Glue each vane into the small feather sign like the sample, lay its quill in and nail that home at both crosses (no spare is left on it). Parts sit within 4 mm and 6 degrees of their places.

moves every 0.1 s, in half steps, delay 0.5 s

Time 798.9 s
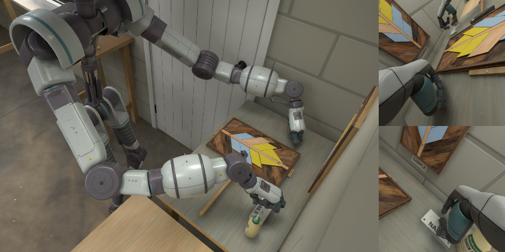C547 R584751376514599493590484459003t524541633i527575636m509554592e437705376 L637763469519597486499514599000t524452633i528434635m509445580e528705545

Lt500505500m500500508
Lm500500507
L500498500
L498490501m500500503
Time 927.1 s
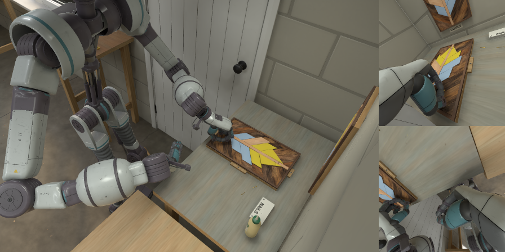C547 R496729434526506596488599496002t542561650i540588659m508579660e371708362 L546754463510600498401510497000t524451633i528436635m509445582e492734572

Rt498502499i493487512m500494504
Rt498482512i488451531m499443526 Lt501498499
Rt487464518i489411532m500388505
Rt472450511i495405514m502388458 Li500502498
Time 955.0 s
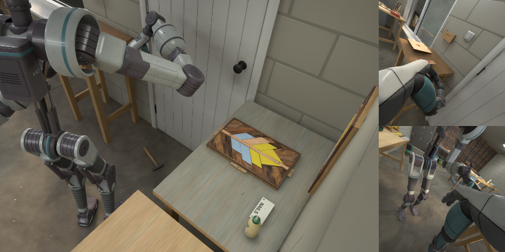C547 R437732583493600494413491452119t522486652i533630654m509630654e508703506 L363733591581544539544498410000t524451632i528434635m509446585e266745457

R500536500e506548505 L502540499e562540463
R502538499e506548505 L499552496498500501500e558536462
R501540502e506548505 L497564490496500501500e536532466
R501538502e504548505 L497566488494498500500e515530475
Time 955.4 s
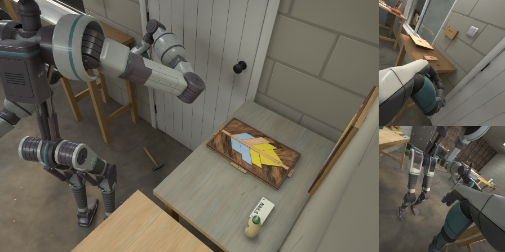C547 R436743583493600494413491452119t522486652i533630654m509630654e509715506 L363744590581544539544498410000t524451632i528434635m509446585e273753451

R498534501e504546505 L496564487494498500500e505530482
R498538501e505546503 L497566484492500500500e501530483
R500544500e502546501 L497572484492500502500e499530484
R502540501502500499500e502544501 L498566486494500502500e498528486
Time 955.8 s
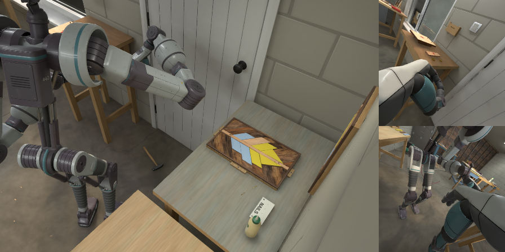C547 R437752583493600494413491452119t522486652i533630654m509630654e510725507 L363755590581545538544497410000t524451632i528434635m509446585e284761444

R501536502e502544501 L498560488494500502500e497528488
R498536501e501542504 L498554488494500500500e497528490
R498536501e503540503 L498554488494500500500e497528490
R501540502e502540501 L498556488494500502500e497528490
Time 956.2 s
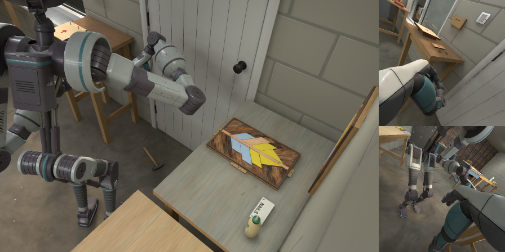C547 R436760583493600494413491452119t522486652i533630654m509630654e511735508 L363770586581547536545492411000t524451632i528434635m509446585e284767440

R501540502e502540501 L498554488e499528490
R500540500e502542499 L499554490496500501500e499530490
R500540500e502542499 L497554490494500500500e498530492
R500538500e500540500 L497548490e498530494
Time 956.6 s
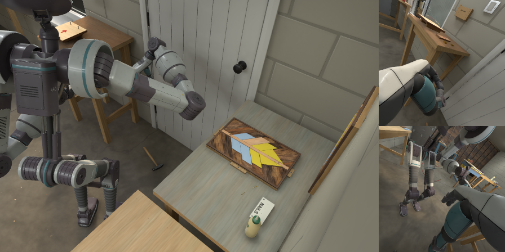C547 R436768584493600495413492452119t522486652i533630654m509630654e511744509 L362782584580549534545488411000t524451632i528434635m509446585e284773438

R500542500e502540499 L497550490496500501500e498528492
R500542500e502540499 L499552490496500501500e500530494
R501542502e502542499 L500552492496500501500e500530494
R501540502e502540499 L500550492496500501500e499530496
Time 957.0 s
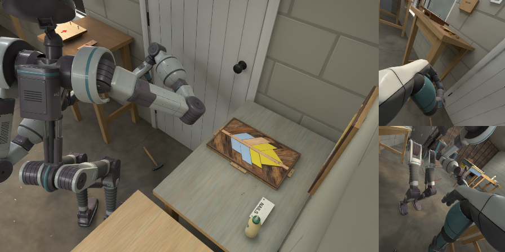C547 R436777584493600495412491452119t522486652i533630654m509630654e512753509 L362794581580551532545486412000t524451632i528434635m509446585e284779436

R500540500e502540499 L498550492496500501500e499530496
R500542500502500499500e502540499 L498550492496500501500e499530496
R500542500e502540499 L498550492496500501500e501530496
R501536502e505538503 L500546494496500501500e501530498
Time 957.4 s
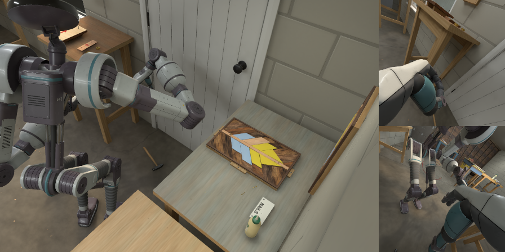C547 R436786584493600495412491452119t522486652i533630654m509630654e512762509 L362805579580552531545483412000t524451632i528434635m509446585e283786434

R501530502e506536505 L500538494e499532498
R500520500e506526505 L499526496498500501500e499524498
R500512500e502514501 L499516498e500514500
Le501504502
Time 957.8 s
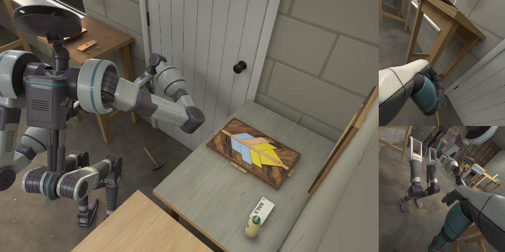C547 R436795584493600496412492452119t522486652i533630654m509630654e512770509 L361816577579553529545481413000t524451632i528434635m509446585e283792433

hold
hold
hold
hold
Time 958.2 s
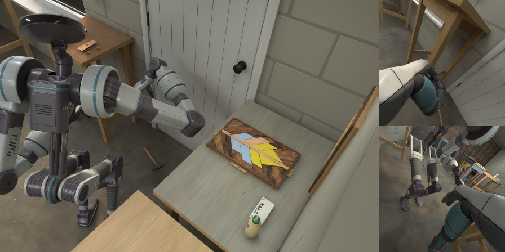C547 R436800584493600496412492452119t522486652i533630654m509630654e513776510 L361823576579554528545479413000t524451632i528434635m509446585e283797433

hold
hold
Li500502499
hold
hold
L500502500
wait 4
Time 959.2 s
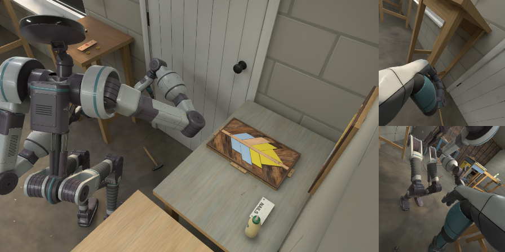C547 R437800584493600496412492452119t522486652i533630654m509630654e513776510 L361824576579554528545479413000t524451632i528435635m509446585e283797433

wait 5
Li500501499
hold
hold
R500506500t500503501i500498501m500499501 L496502501
R502538501t500509501i500493501m500495500 L480510504499498504500e475498507
R504574505500498500500t500512501i500490501m500492500 L462518507500496508500e457494511
R504590505t500513501i501489500m500490500 L453522512503496510500e462492507
R504592507500498500500t500511500i501490500m500490500 L453524512503496510500e480490497
R504592505502496499500t500511500i500490500m500489500 L453524512503494512500e490490495
R504590505t500511500i500490500m500489500 L455522509503494512500e496492493
R504590505500498500500t500511500i500490500m500489500 L453524510503494512500e498494492
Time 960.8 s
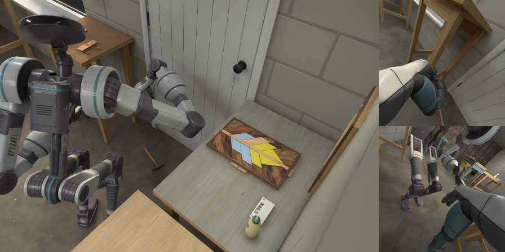C547 R437806585493600496413492452113t522492653i533624655m509627654e512778508 L358825577578556529546480414000t524451632i528434635m509446585e278797434

R504590507500498500500t500511500i500490500m501489500 L453524510503494512500
R506590505t500510500i500489500m501489500 L453524512503494512500
R504590505502498499500t500509500i500489500m500489500 L455524511503494512500
R504590505t500508500i500489500m500490500 L453524512503494510500
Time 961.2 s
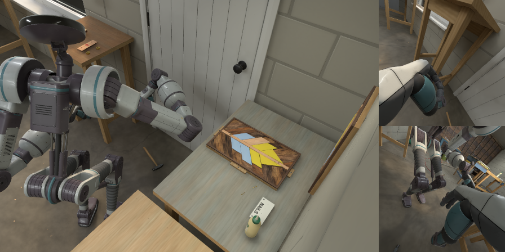C547 R438826586493600496414492450084t522507653i534610655m509613654e508784506 L348830579572561533551486415000t524451632i528434635m509446585e274795434

R504590505502498499500t500502500i500495500m500495500 L453522512503494510500
R504590505502498499500t500502500i500497500m500495500 L453522512503494512500
R504590505502496499500t500502500m500496500 L457522511503494512500
R506590507i500497500m500498500 L475514505
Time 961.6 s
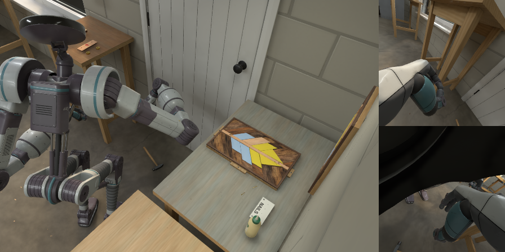C547 R439846587492600495414491449057t522520653i534597655m509599654e503789506 L337836582566566537555492417000t524451632i528434635m509446585e274793432

R504590507499498498500t500511498i499493499m500495499
R504590507t500501500i500500499m500499500 L498502501
R504584505502498499500i500502500
R502552501502498499500 L500500500
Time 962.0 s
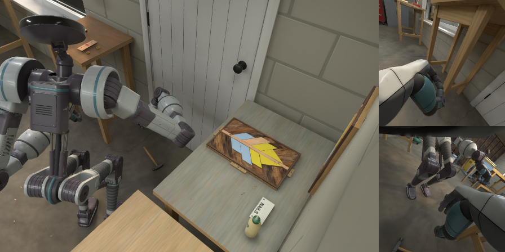C547 R439865588492600495415491447044t522525653i534589655m509590654e498795507 L327841584559570541558498419000t524451632i528434635m509446585e275793432

R500516500
hold
hold
hold
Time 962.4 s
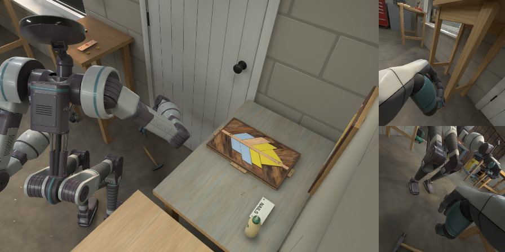C547 R440885590492600494416490446035t522531653i533586654m509587654e491800510 L325842584557571542559500419000t524451632i528434635m509446585e275793431

hold
R500502500 L500504500
R500512500e498510501 L499512498e512508497
R499524498e498524499 L499522498498500501500e527520492
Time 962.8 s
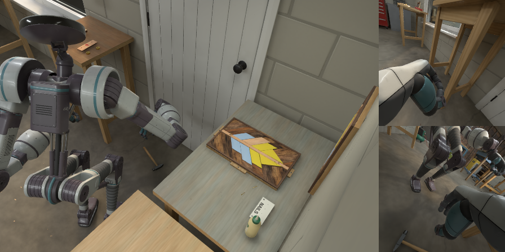C547 R441889590492600495417491445039t522528653i533588655m509588654e490801510 L325842584557571542559500419000t524451632i528434635m509446585e275793431

R499534498e499536498 L500532500e533530490
R501540498e499542498 L502540499e533536492
R500550500e498548501 L500550500e533538492
R499552498e499548502 L500552500e530538495
R500546500498500501500e501546502 L500546500e522536496
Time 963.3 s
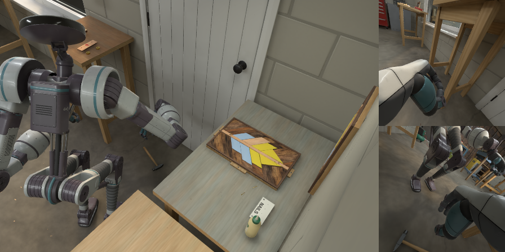C547 R441891590493600495417491445039t522528653i533588655m509588654e490803510 L325844584557571541559499419000t524451632i528434635m509446585e278795431

R500544500e502546501 L500544500e520536496
R498544501e502548499 L500544500e518536499
R500542500e506546498 L500542500e516536497
R500540500e508546498 L500540500e514536498
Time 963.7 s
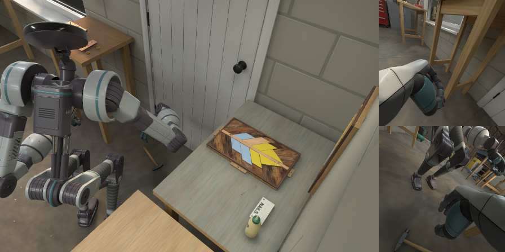C547 R441901589492600495417491445039t522528653i533588655m509588654e489813510 L325854584557571541559499419000t524451632i528434635m509446585e284803429

R500542500e506546498 L500542500e514536498
R500544500e504546499 L500544500e515536500
R501540502e506544500 L500542500e513534500
R500540500e506544500 L500540500e511534501
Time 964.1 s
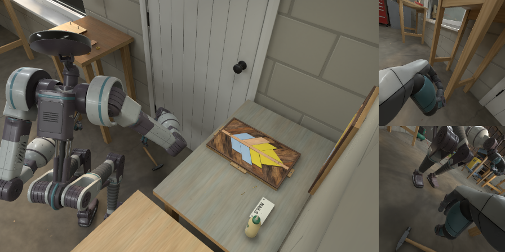C547 R440911589492600494417490445040t522528653i533588655m509588654e490823511 L325863584557571541559499419000t524451632i528434635m509446585e288810429

R501540502e506544500 L500540500e513534500
R500542500e506544500 L500540500e513534500
R501540502e508544500 L501540502e511534501
R501540502e506544500 L501542502i500502499e513534500
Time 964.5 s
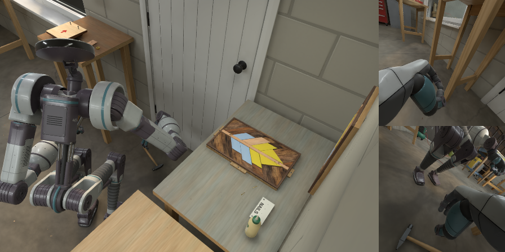C547 R440920589492600494417490445040t522528653i533588655m509588654e491833510 L325873584557571541559499419000t524451632i528434635m509446585e291818429

R501538502502500499500e506542500 L500540500e513532500
R501538502e506540500 L500538500e513530500
R501536502e507538502 L500536500e513530500
R501532502e509536502 L501534502e515530500
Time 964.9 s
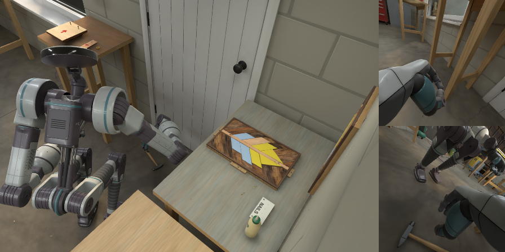C547 R441929589492600494417490445040t522528653i533588655m509588654e493843511 L325881584557571541559499419000t524451632i528434635m509446585e293825429

R501526502e510534499 L501526502e514526498
R500516500e506522500 L500516500502500499500e514518498
Le511504495
hold
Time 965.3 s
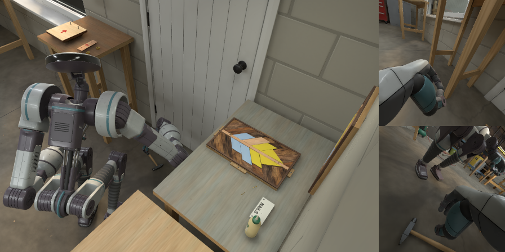C547 R441937590493600495417491445040t522528653i533588655m509588654e494851511 L325890584557571541559499419000t524451632i528434635m509446585e296832429

R500502500
hold
hold
R504528505
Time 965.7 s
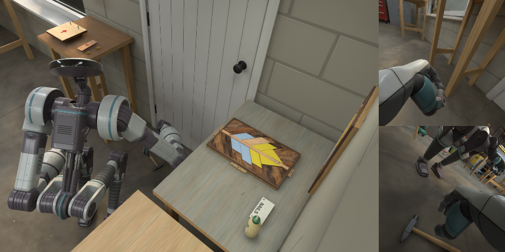C547 R441942590493600495417491445040t522528653i533588655m509588654e495856511 L325894584557571542559499419000t524451632i528434635m509446585e299836428

R507554510
R508566512500498500500
R510564512
R509562510
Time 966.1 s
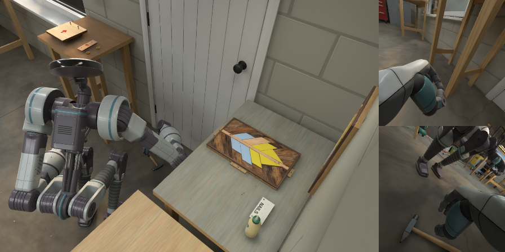C547 R441942590493600495417491445040t522528653i533588655m509588654e495856511 L325894584557571542559500419000t524451632i528434635m509446585e299836428

R509558510501500498500
R504536507
R503512503
R500500500502500499500
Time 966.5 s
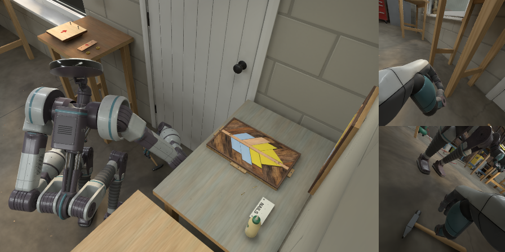C547 R442952592492600495417491445040t522528653i533588655m509588654e490860515 L325894584557571542559500419000t524451632i528434635m509446585e299836428

hold
R500504500 Li501501500
R500522500
R500540500
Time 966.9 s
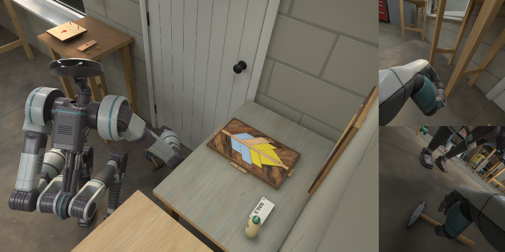C547 R444962594493600495417491445040t522528653i533588655m509588654e487862518 L325895584557571542559499419000t524451632i528434635m509446585e299836428

R500542500
R500530500
R500522500 Li500502499
R500518500
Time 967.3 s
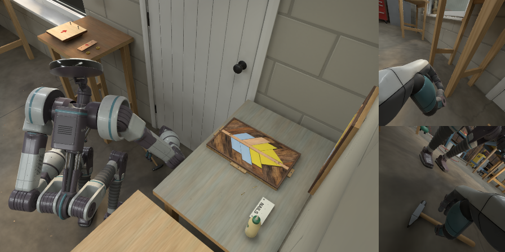C547 R444963594493600496417492444040t522528653i533588655m509588654e486862519 L325894584557571542559500419000t524451632i528434635m509446585e299836428

hold
Rt499499500
Rt499502500i500497500m500497500
Rt499504500i500495500m500495500
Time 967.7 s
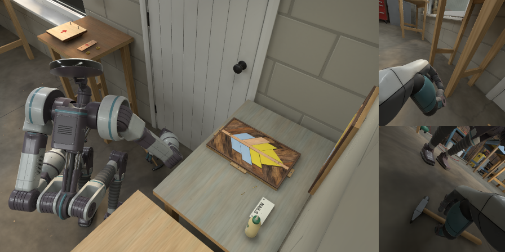C547 R444970594493600496417491445040t522528653i533588655m509588654e483864521 L325895584557571542559500419000t524451632i529434636m509446585e299836428

Ri500495500m500495500
Ri500495500m500495500
Rt499504500i500495500m500495500
Ri500495500m500495500
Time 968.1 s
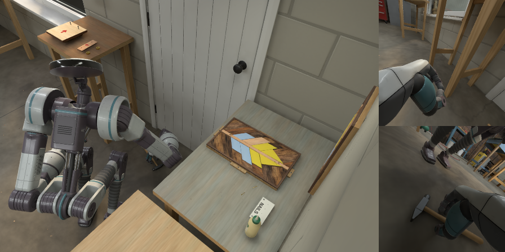C547 R444971594494600496417493444038t522529653i533588655m509588654e483864521 L325895584557571542559500419000t524451632i528435635m509446585e299836428

Rt499505500i500495500m500495500
Rt499506500i500498500m500501500
Rt499507500i500501500m500501500
Rt499508500i500501500
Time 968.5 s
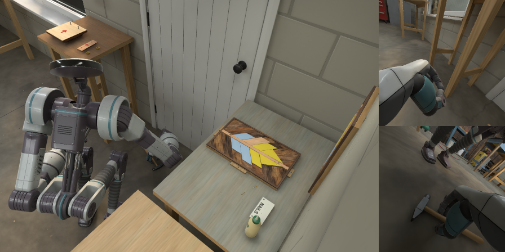C547 R444971594494600496417493444030t522530653i533581655m509581654e483864521 L325895584557571542559500419000t524451632i528435635m509446585e299836428

Rt500509499
Rt500510499
Rt499511499
hold
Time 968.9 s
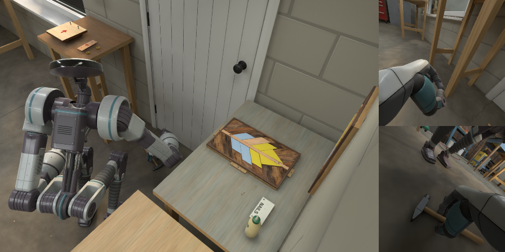C547 R444971594494600496417493444026t522531654i534577655m509579655e483864521 L325895584557571542559500419000t524451632i528435635m509446585e299836428

Rt499512499
Rt500511499
Rt500511499
Rt500513498
R494510493t500512496i500497499m500497499
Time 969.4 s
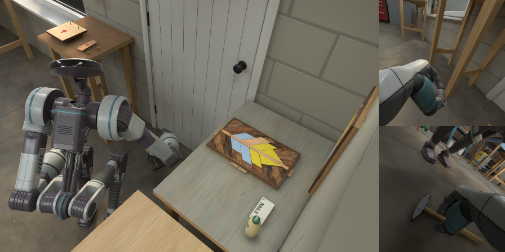C547 R444971594494600497417493444021t521537655i534578655m509579655e483864521 L325895584557571542559500419000t524451632i528435635m509446585e299836428

Rt502520493i499491497m499491497
Rt503530487i498485495m499486494
Rt505538483i497482494m499483493
Rt505537483m499484493
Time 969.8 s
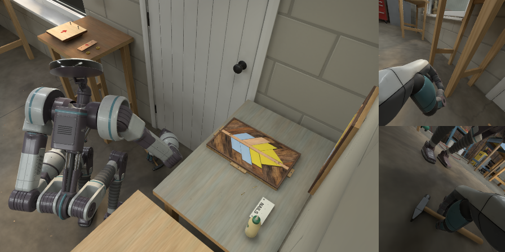C547 R444971594494600497417493444015t521543655i534578655m509579655e483864521 L325895584557571542559500419000t524451632i528435635m509446585e299836428

hold
hold
hold
R499496498
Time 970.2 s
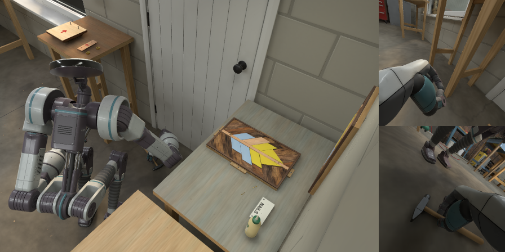C547 R444972594494600496417493444007t521548653i533575654m509576654e483864521 L325895584557571542559500419000t524451632i528435635m509446585e299836428

R499484498
R500462500
R500444500
R500424500
R500408500
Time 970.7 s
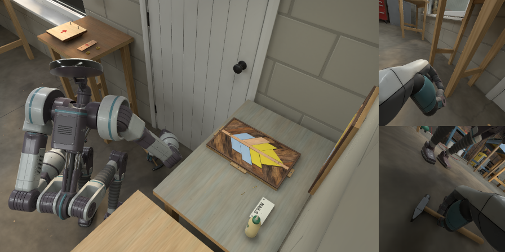C547 R444971594493600496417492444007t521548653i533575654m509576654e483864521 L325895584557571542559499419000t524451632i528435635m509446585e299836428

R501394502
R500396500
R500432500
hold
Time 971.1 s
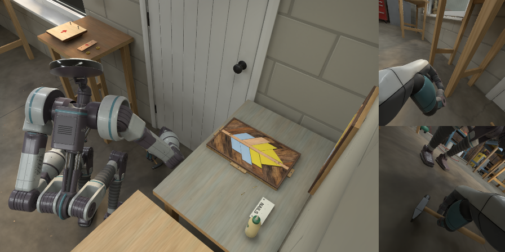C547 R444961594493600496417492444007t521549653i533576654m509576654e488861517 L325895584557571542559499419000t524451632i528435635m509446585e299836428

hold
hold
hold
R500494500 L500496500
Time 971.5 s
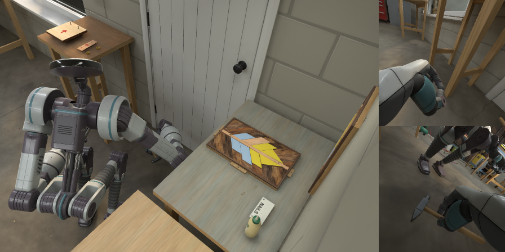C547 R444941594494600497417493444007t521549653i533576654m509576654e495856513 L325894584557571542559500419000t524451632i528435635m509446585e299836428

R500488500e502490501 L500490500e500494500
R501482502e501482502 L500484500e500488500
R501474502e499476502 L500478500e500484500
R500468500e498470501 L500472500e502480499
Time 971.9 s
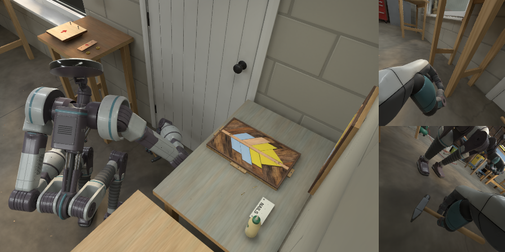C547 R444941594493600496417492445007t521549653i533576654m509576654e495856514 L325895584557571542559499419000t524451632i528435635m509446585e299836428

R500462500e496464499 L500464500e501474498
R501456502e496458499 L500456500e501470498
R501452502e496456499 L500452500e499468498
R501446502e499452498 L500448500e499468496
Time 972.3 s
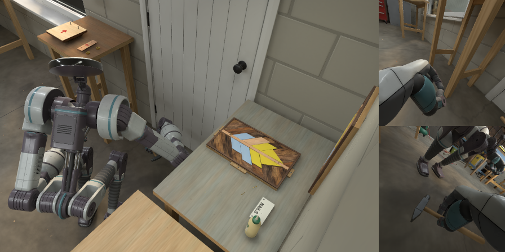C547 R444938594493600496417492444007t521549653i533576654m509576654e495853514 L325891584557571542559499419000t524451632i528435635m509446585e299834428

R500448500e498454499 L500450500e495468497
R500450500e497454497 L500454500e491468498
R500456500e493456498 L501458502e487468500
R501458502e494454500 L501458502502500499500e488466502
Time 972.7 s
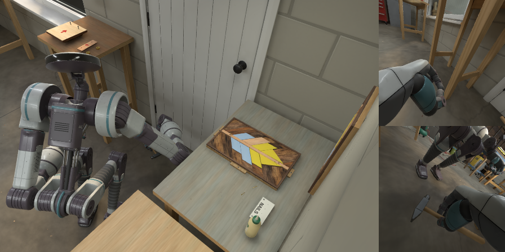C547 R444928594493600496417492445007t521549653i533576654m509576654e495844514 L325882584557571542559499419000t524451632i528435635m509446585e299828428

R500458500e494454500 L500458500e487466500
R500456500e495454497 L500458500e487466500
R500454500e495454497 L500456500e488466502
R501456502e494454500 L498458501e488466502
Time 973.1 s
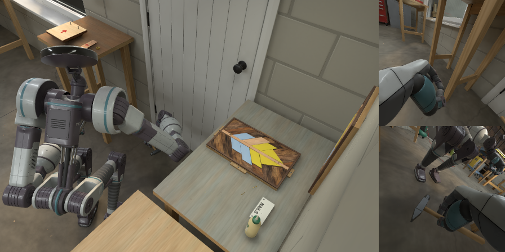C547 R444918594493600496417492445007t521549653i533576654m509576654e494834513 L325872585557571542559500419000t524451632i528435635m509446585e297821427

R500456500500500500500t505535484i498482493e494456500 L498458501e488466502
R500458500e493456498 L500460500e488466502
R500458500e494456500 L500460500e490466501
R500456500e496456499 L500458500e488466502
